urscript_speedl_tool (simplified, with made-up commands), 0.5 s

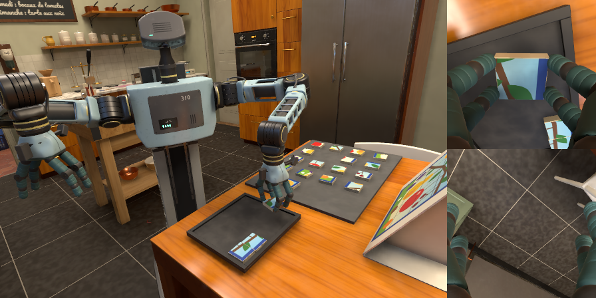R -408 265 525, 0 100 0, 100 0 -7, 112, tips 19 -66 131, 19 66 131, -19 66 131, -19 -66 131. L 118 455 695, 1 100 1, 48 1 -88, 45, tips 19 30 130, 19 -31 131, -19 -30 131, -19 30 131. Base. Camera 526, -3 36 93, 100 9 0

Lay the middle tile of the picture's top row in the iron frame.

right: speedl(in_tool([-0.001, -0.001, 0.001, 0.00, 0.00, 0.00]), a=5)
right: rq_move(0)
right: set_thumb([0.000, 0.000, 0.000])
right: set_index([0.000, 0.000, 0.000])
right: set_middle([0.000, 0.000, 0.000])
right: set_ring([0.000, 0.000, 0.000])
left: speedl(in_tool([-0.109, 0.037, 0.020, 0.00, 0.00, -0.43]), a=5)
left: rq_move(186)
left: set_thumb([0.000, 0.000, 0.000])
left: set_index([0.000, 0.000, 0.000])
left: set_middle([0.000, 0.000, 0.000])
left: set_ring([0.000, 0.000, 0.000])
set_base([0.000, 0.000, 0.000])
